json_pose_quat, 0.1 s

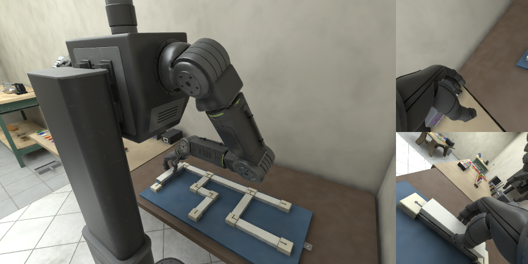R 242 116 42, 0 13 -99, 0 99 13, 24, tips 12 19 105, 20 56 106, 5 56 105, -8 34 48, -18 34 43. L 359 321 141, 0 0 -100, -97 26 0, 50, tips 13 -8 104, 20 -70 105, 6 -70 105, -8 -34 55, -18 -33 50. Base. Camera -282 -465 580, 72 56 -42, 60 -80 -5
{"right": {"position": [0.242, 0.116, 0.042], "rotation": [0.001, 0.001, 0.998, 0.068], "gripper": 0.024, "thumb": [0.012, 0.019, 0.105], "index": [0.020, 0.056, 0.106], "middle": [0.005, 0.056, 0.105], "ring": [-0.008, 0.034, 0.048], "little": [-0.018, 0.034, 0.043]}, "left": {"position": [0.359, 0.321, 0.141], "rotation": [0.000, -0.609, 0.793, 0.000], "gripper": 0.050, "thumb": [0.013, -0.008, 0.104], "index": [0.020, -0.070, 0.105], "middle": [0.006, -0.070, 0.105], "ring": [-0.008, -0.034, 0.055], "little": [-0.018, -0.033, 0.050]}, "base": [0.000, 0.000, 0.000]}

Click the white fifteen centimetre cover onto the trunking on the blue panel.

{"right": {"rotation": [0.002, 0.001, 0.998, 0.070], "gripper": 0.009, "thumb": [0.014, 0.043, 0.098], "index": [0.018, 0.043, 0.102], "middle": [0.004, 0.045, 0.101]}, "left": {"position": [0.359, 0.320, 0.141], "gripper": 0.051, "middle": [0.005, -0.071, 0.105]}}
